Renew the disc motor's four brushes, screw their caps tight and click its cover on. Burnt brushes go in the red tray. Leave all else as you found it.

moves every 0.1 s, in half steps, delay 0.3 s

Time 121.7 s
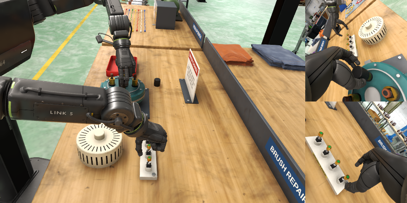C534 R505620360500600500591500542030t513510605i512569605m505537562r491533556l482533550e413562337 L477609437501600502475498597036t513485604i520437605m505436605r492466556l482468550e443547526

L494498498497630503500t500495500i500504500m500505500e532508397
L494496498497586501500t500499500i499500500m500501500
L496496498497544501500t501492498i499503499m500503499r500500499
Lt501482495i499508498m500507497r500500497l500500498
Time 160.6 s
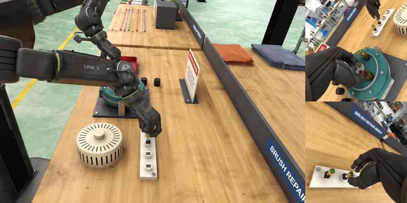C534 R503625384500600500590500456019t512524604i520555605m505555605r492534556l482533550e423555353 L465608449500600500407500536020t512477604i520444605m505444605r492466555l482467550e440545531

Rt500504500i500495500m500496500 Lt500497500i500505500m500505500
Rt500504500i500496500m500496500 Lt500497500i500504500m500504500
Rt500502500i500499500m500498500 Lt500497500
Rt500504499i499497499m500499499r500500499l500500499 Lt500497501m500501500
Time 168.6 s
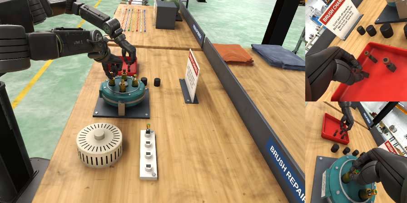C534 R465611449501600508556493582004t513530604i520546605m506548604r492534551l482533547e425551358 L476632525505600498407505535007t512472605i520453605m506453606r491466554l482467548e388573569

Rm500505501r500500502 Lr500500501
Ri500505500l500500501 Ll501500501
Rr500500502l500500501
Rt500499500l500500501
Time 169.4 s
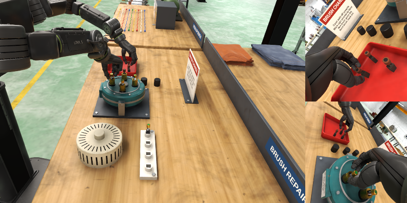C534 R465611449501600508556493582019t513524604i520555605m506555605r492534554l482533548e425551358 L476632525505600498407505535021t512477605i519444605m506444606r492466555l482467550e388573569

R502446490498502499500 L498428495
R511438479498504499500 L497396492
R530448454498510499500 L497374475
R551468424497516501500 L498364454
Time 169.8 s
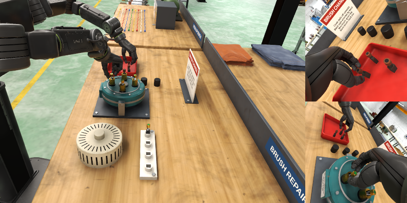C534 R465609449501600508556493582019t513523604i520555605m506555605r492534555l482533549e425551357 L476630525505600498407505535021t512477605i519444605m506444606r492466555l482467550e387573569

R570486399497522501500e479504461 L498378421501500503500
R580496382497526501500e479508461 L500400392
R585500375496526500500e481512464 L499434367502500505500
R586498373496528500500e484516470 L499462352
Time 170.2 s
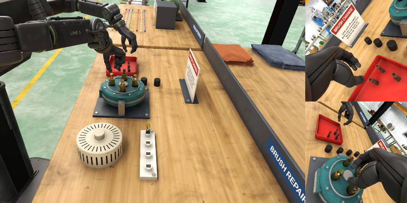C534 R469601443501600507560494580019t513523604i520555605m506555605r492534555l482533549e422548354 L476612522505600498407506535021t512477605i519444605m506444606r492466555l482467550e387572569

R587500374496528500500e490516478 L498482345
R587500374496528500500 L496492342499500502500
R582514382496530500500 L498496345499500502500
R574534390495532502500 L498498345e619444407
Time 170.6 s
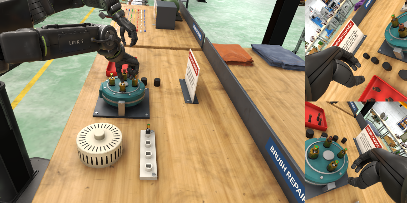C534 R483601423501600505571496570019t513523604i520555605m506555605r492534555l482533549e419550347 L476599503503600499406503535021t512477605i519444605m506444606r492466555l482467550e402564566

R557562415495532502500 L498500360499502502500e603446404
R540588441495530502500 L496506381e584462414
R519592469496524500500 L497514419499500502500e557480435
R507578488496518498500 L495526455
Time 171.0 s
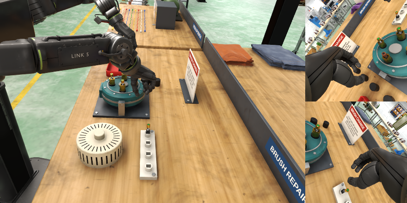C534 R498603403501600503582498557019t513523604i520555605m506555605r492534555l482533549e418553345 L477598477501600500406501535021t512477605i519444605m506444606r492466555l482467550e422554554

R498548499 L497526481
R497524503 L496518494500500500500
hold
hold
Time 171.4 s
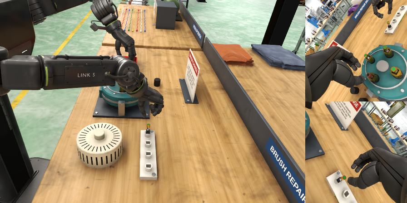C534 R504617395499600501590500544019t513523604i520555605m506555605r492534555l482533549e420558346 L477600461500600500406500535021t512477605i519444605m506444606r492466555l482467550e433549542

R498500499500500500500
hold
hold
hold
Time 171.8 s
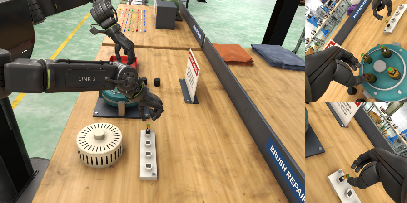C534 R503620396500600500590500543019t513523604i520555605m506555605r492534555l482533549e420559347 L476602460500600500406500535021t512477605i519444605m506444606r492466555l482467550e434550541

R497498503 L498498504
hold
hold
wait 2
R494512498 L494514500
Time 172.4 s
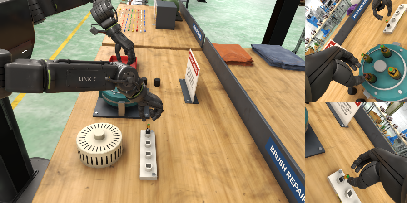C534 R503620396500600500590500543019t513523604i520555605m506555605r492534555l482533549e420559347 L476602460500600500406500535021t512477605i519444605m506444606r492466555l482467550e434550542

R493526495 L491528501
R493540495 L491540501
R496544498e506518507 L496542500
R498538499 L497538501
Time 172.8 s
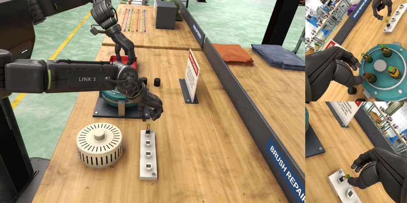C534 R503621396500600500590500543019t513523604i520555605m506555605r492534555l482533549e420560347 L476603460500600500406500535021t512477605i519444605m506444606r492466555l482467550e434550542

R497528501t500503500i500498500m500497500 L498528499t500497500i501502500m500503500
R496518498t500505500i500496500m500495500 L497518501t500494500i501504500m500506500
Rm500495500 Li500504500
Rt500504500i500496500m500495500 Lt500495500i500504501m500506500
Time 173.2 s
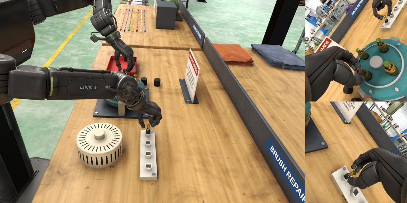C534 R503628396500600500590500543019t513523604i520555605m506555605r492534555l482533549e421562347 L476610461500600500406500535021t512477605i519444605m506444606r492466555l482467550e435553542

Rt500504500i500496500 Lt500496500i500504501
Rt500501500i500499500m500499500 Lt500498499i500501499m500502499
Rt500504499i500498500m500497499r500500499 Lt500495499i499502499m499503499r500500499l500500499
Rt500504499r500500498l501500498 Lr500500497l500500498
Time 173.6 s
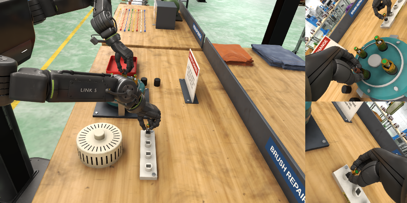C534 R503629395500600500590500543009t513529604i520551605m506549605r492534555l482533549e421563347 L476612461500600500406500535009t513471605i520449606m506451606r492466555l482467550e435555542

Rr500500497 L496498498i500502500m500503499
Rt500503499i499498499 Ll500500498
Rt500503499m500498500r500500498l500500498 Lt501496499i500503499r500499498
Rr499501498 Ll500499498
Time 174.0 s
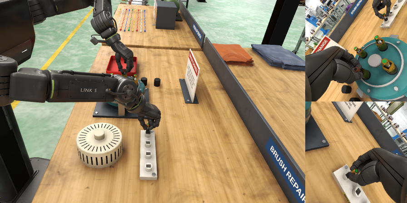C534 R503629395500600500590500543004t513531604i520549605m506547605r492534554l482533548e421563347 L476612461500600500406500535004t512468604i520450605m505453605r492466554l482467549e435555542

Lt501497499
L497498497t500498499i500501500m500501500
Lr500501501l501500501
hold
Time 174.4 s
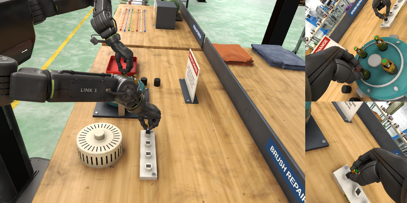C534 R503629395500600500590500543003t513532604i520549605m506546605r492534551l482533546e421563347 L476612461500600500406500535003t513468604i520451605m506454605r492465551l482467547e435555542

Lt501496499i499502499
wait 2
R496484498 L496482498m500502499
R496466498 L496466498t501496499r500499499l500500499
R496450498 L496452498
R496438500 L496442498
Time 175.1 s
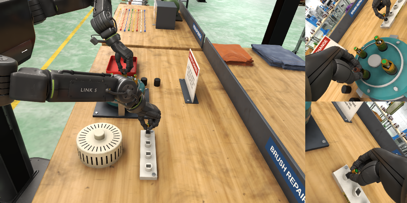C534 R503629396500600500590500543003t513532604i520549605m506546605r491535551l482533546e421563347 L476612461500600500406500535003t512468604i520452605m505454605r492466552l482466547e435555542

R497414503 L495432507e486470507
R496392509 L496424520
R487378525e494438508 L489436552
R478378547 L482458584
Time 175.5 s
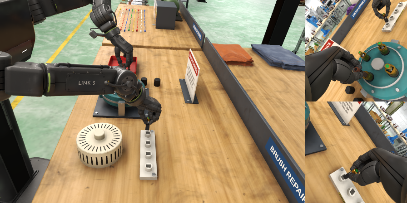C534 R503621395500600500590500543003t513532604i520549605m506545605r491535551l482533546e420560346 L476604460500600500406500535003t513468604i520451605m506454605r492465551l482466546e434552542

R466400577501500498500 L476480614499500497500
R456426601 L475492628
R449458617501502498500 L474498634
R446478625e517460553 L473500636501500498500
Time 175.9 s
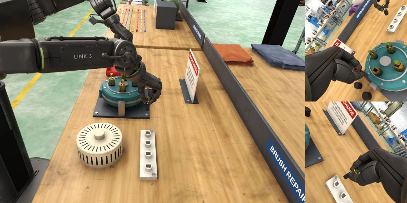C534 R502605398500600500590500543003t513532604i520549605m506545605r491535551l482533546e419551347 L475595467500600500406500535003t513468604i520451605m506454605r492465551l482466546e428550548

R445492627501502498500e520464560 L472502636501500498500
R444498628502500496500e522466568 L472504636
R442500629e524474573 L472516634501500498500
R443498630503500497500e523478579 L473534627499500497500
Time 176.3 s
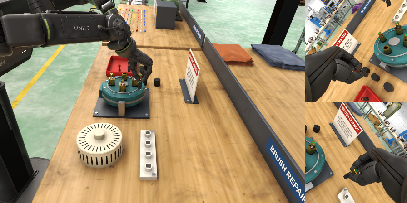C534 R493595419501600500591499542003t513532604i520549605m506545605r491535551l482533546e420543353 L470594492502600499406502535003t513468604i520451605m506454605r492465551l482466546e409559562

R444498628e523482585 L478562610
R446500625503502497500e519484588 L480588589501500498500e412552502
R451510607e517492583 L486608559501500498500e435538499
R460524585 L490616535501500498500e455524499
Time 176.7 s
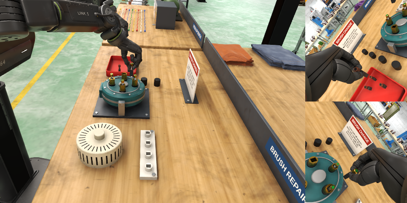C534 R484595441503600501591497542003t513532604i520549605m506545605r491535551l482533546e424538364 L466598514503600498407504535003t513468604i520451605m506454605r492465551l482466546e388570569

R474536552 L494600515501500498500e477510499
R486542524501500498500 L496576505e489504500
R493534506 L496544500501500498500
R496518500i500498500m499498499
